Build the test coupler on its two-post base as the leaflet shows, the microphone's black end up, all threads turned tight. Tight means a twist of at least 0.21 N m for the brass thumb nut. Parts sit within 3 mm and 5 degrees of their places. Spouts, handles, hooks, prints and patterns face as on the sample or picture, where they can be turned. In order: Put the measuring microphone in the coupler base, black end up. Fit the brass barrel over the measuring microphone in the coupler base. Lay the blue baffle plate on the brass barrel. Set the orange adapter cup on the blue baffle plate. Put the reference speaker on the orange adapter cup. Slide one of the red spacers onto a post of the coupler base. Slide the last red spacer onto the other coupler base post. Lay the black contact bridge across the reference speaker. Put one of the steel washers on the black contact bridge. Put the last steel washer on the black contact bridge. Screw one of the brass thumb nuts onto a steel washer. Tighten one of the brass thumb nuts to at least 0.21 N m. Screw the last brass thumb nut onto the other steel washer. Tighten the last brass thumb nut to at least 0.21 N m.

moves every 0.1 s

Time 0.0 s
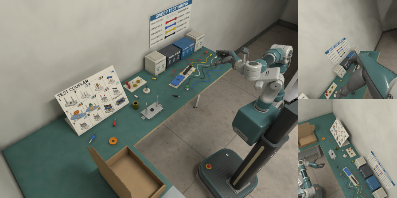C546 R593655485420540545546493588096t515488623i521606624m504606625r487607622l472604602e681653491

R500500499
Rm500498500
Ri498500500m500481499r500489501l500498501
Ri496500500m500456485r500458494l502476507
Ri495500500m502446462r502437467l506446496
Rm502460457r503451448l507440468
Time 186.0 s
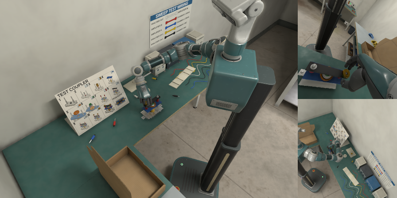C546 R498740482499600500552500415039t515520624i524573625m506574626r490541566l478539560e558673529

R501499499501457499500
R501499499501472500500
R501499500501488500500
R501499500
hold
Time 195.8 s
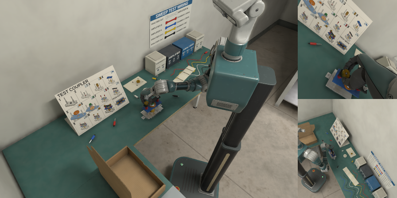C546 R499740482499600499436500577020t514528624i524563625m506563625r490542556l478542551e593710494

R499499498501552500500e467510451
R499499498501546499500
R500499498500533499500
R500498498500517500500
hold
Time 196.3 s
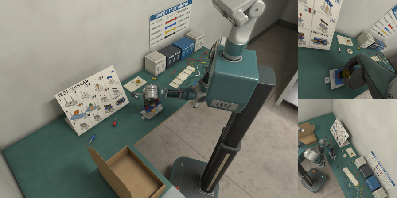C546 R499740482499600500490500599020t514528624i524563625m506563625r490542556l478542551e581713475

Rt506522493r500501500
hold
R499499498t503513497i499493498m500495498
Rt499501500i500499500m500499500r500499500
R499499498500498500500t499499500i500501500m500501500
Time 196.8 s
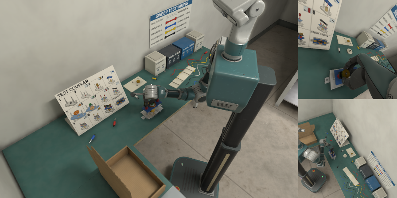C546 R499740482499600500489500599023t514526625i524564626m506564625r490542556l478542550e581713475

R499499497500495500500t500499500i500502500m500502500
R500499498501484500500t500499500i500502500m500502500
R501500499501465500500t500498500i500503500m500502500e522497536
R502500499500451500500t500493500i500509500m500507500r500499502l500500502
R502500499500446500500t501494500m500508500r500499506l500499503e530484560
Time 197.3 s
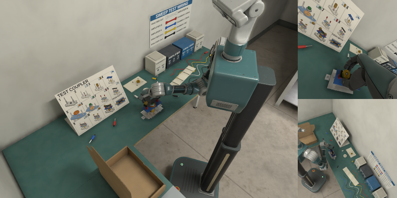C546 R498740481499600500439499579034t514521624i524571626m506571626r490541557l478542552e588711488

R501499498500445500500t501497500m500505500r500499506l501498506
R501500498500445500500r500499503l500499503
R501500498500445500500i499500500r500500502l501498503e511462563
R501499498499445500500r500500502l501499503
R501499499499447500500r500500502l501499503
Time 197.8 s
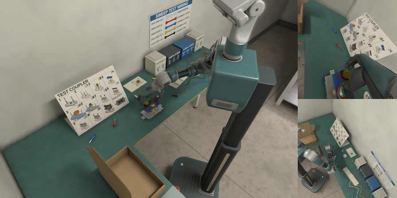C546 R499740481500600501400500492039t514520624i523574626m506574626r490541564l479539558e596695520

R501499499499450500500r500500502
R500499499499451500500r500500502l500500501
R500499499499452501500l500500501e469457531
R500499500499453500500e462457525
R500499502500453500500
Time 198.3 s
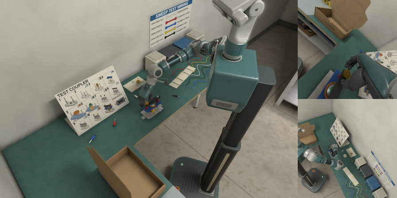C546 R499740481500600502442501418039t514520624i523574626m506574626r490540566l479539559e582674537

R500498501499452500500
R501498498499450500500e464500490
R500498498500448500500
R500499499500446500500
R500499499500445499500
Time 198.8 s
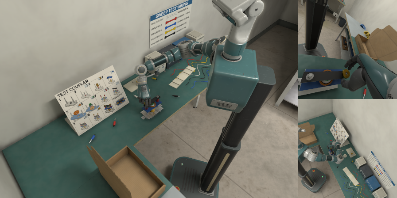C546 R499740481499600500531501405039t514520624i523574626m506574626r490540566l479539559e563673532

R500498499500449499500
R500499499501455499500e464494480
R501499500501468500500
R500499500501485500500
hold
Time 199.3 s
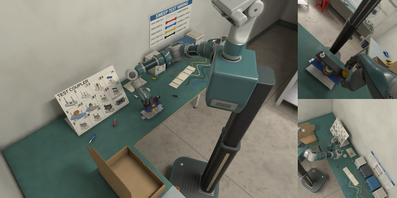C546 R498740481499600500578501437039t514520624i523574626m506574626r490540566l479539559e548671524

hold
hold
Rt501505500i500494500m500495500
hold
Rt500505500i500494500m500494500
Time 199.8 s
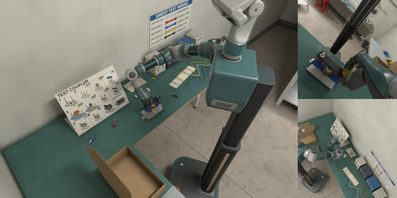C546 R498740481499600500577501437030t515524624i523568626m506570626r490540566l479539559e548671524

R501499499t500504500i500494500m500494500
R501499499501501500500t500504500i500494500m500494500
R501499499501502500500t500504500i500496500m500494500
R501500499500505500500t500504499i500497499m500498499
R500500500500511500500t501513496i499493497m500494497r500500498l500501498
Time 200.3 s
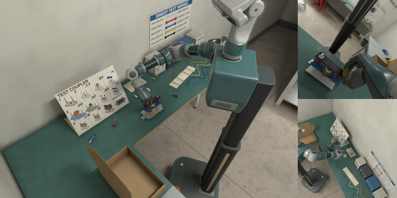C546 R498740481499600501574501432023t515527625i524565626m506565626r490540566l479539559e549671524

R501500500500527500500t502521493i498489496m500491495r500500497l501500497
R501500499500544501500t503522493i498487496m500489495l501500497
R501499498500553501500m499489495r500500497l501500497e542502523
R501499498500555500500r500500497
R501500498500555500500r500500497l500500498
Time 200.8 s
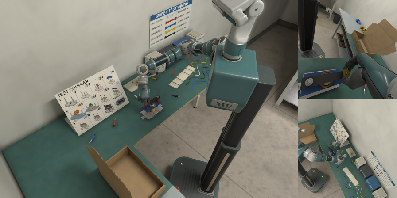C546 R498740482500600501499501400020t514529624i524564625m506564625r490540561l479539555e565672533

R501500498500554501500m500489496r500500497l500500498
R501500498500551501500
R501500498499548501500t504522493m500490496r500501497l500501498e536508503
R500500497499546501500e539526490
R500500497500546501500e540543475
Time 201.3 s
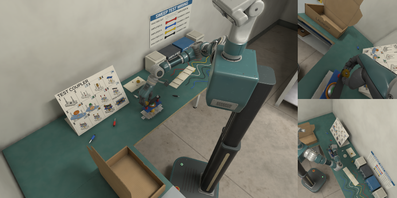C546 R499740482500600500422500438020t514528624i524563625m506564625r491541557l479540552e586676536

R500500498501549500500t505522492r499501499l500501499e535547465
R500500499501552500500
R499500499501554501500
R499500499501555501500r500501499l500501499
R499499499500556501500
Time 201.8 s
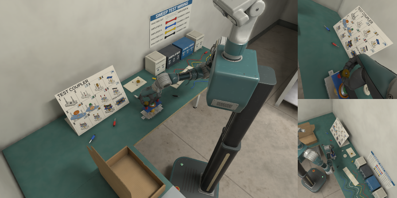C546 R499740482499600500404499527020t515528624i524563625m506563625r490542556l478542551e597699514

R499499499500556500500
R499499499501556500500
R499499499501555499500
R499499498501552499500e467512443
R499499498501546499500
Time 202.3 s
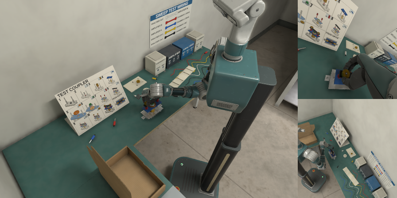C546 R499740482499600500468500595020t514528624i524562625m506563625r490543556l478542550e587713481

R499499498501535499500
R499499498500519500500
hold
hold
Rt505520494i498491497m500492497
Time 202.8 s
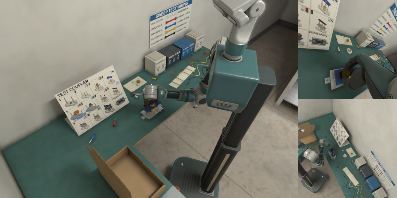C546 R499740482498600500492500600020t514528624i524562625m506563625r490543556l478542550e581713471

R499499498501499499500t502509498i499496499m500497499
R499499498501496499500t500499500i500501500m500501500
R499499498500490500500t500499500m500501500
R500499498500472500500t500499500i500502500m500502500e518499528
R500499498500455499500t500499500i500503500m500502500
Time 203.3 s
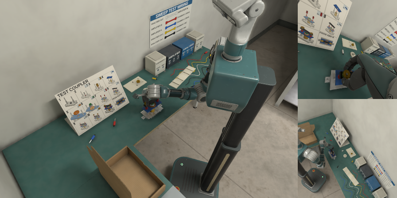C546 R498740482499600501465499594025t514525624i524564625m506566625r490543556l478542550e584713476

R502500499500446499500t500497500i500505500m500504500
R502500498500444500500t500493500i500509500m500507500r500497503l500499501e529483563
R501500497500444500500t501493500i500507500m500507500r500498506l501498505
R501500497500444500500t501497500r500499505l501497505
R501499497500444500500t501501500r500500503l501499505
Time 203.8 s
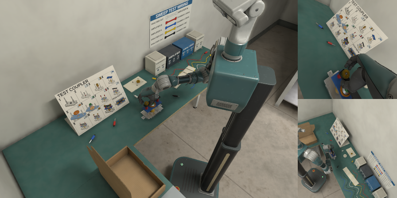C546 R498740482500600501402500522041t515518624i524573625m506574625r490540561l479539555e597704508

R501499498500445500500r500500502l500499504
R501500498499447500500r500500502l500500504
R501500499499448500500r500500502l500500502
R501499498499450500500r500500502e470454538
R500498499499451500500r500500502e461453532
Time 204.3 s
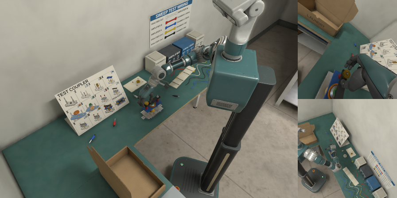C546 R499740481500600501425501434039t515519624i524573625m506574625r490540564l478539559e589682533

R500499501500452500500r500500502e461465518
R500499501500452500500
R501499498499451500500
R501498498499448499500
R500499498500446499500
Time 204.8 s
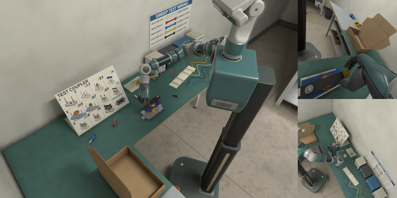C546 R499740482499600501505501400039t515519624i524573625m506574625r490540566l478539559e570674534

R500499499500445500500
R500499499500447500500e455495479
R501499499501452499500
R501499499501463499500
R501499499501480499500
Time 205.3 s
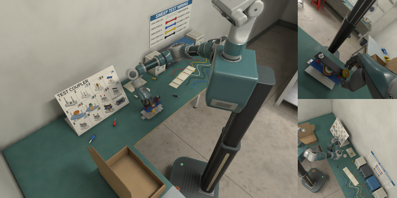C546 R498740481499600500576501435039t515519624i524573625m506574625r490540566l478539559e550673524

R501499500501493500500
hold
hold
hold
Rt500501500i500499500m501499500
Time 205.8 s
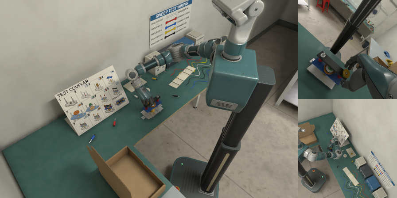C546 R498740482499600501578501437039t515519624i524573625m506574625r490540566l478539559e549672523

R500499498t500505500i500495500m501496500
R500499498500501500500
Rt500504500i500495500m500495500
R501500499500501500500t500504500i500495500m500495500
R501500499500502500500i500495500m500495500
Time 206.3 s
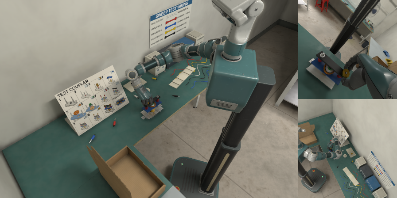C546 R498740481499600501577501436026t515526624i524567626m507567625r490540566l478539559e549672523

R501499498500505500500t500504500i500497500m500495500
R500499499500511500500t500501500i500501500m499500500
R500500499500527500500t501508499i499496499m499497499r500500499
R501500499500544500500t501516495i499491497m499493497r500500497l501500498
R502500499500552500500t502521493i498487496m500490496e541502523
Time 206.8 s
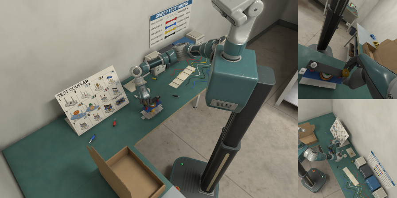C546 R498740482500600501538501408021t514529624i524565625m506564625r490540564l479539558e557674528

R502500498500554501500r500500497l501501497
R501500497500555501500t505521493i498487496m500490496r500500497
R501500497500554500500r500500497l500500498
R501500497500552500500r500500497l500500498
R501500497500550501500l500500498e540513500
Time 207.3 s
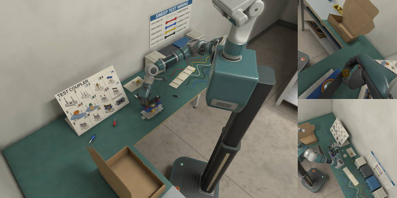C546 R498740482500600501445501416020t514528624i525564625m506563624r490540560l479540554e578673537

R501499496499549501500t505522493m500491497r500501497l500501498e543533484
R501500496500550501500e541544471
R500500497500552500500t506522493i498489497l500501498e533544464
R500500497500554500500r500501498
R500500497501554501500
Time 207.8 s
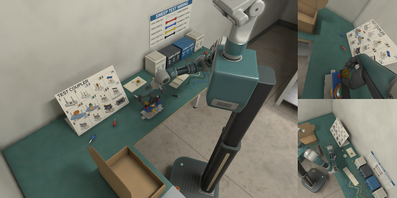C546 R499740482500600499400500494020t513528624i525563625m506563625r490541557l478541552e596693522

R499500497501555501500
R499499497501555500500t507523493r499502499l500501499
R499499497501555500500
R498500498501555500500
R498499497500555500500e468515444
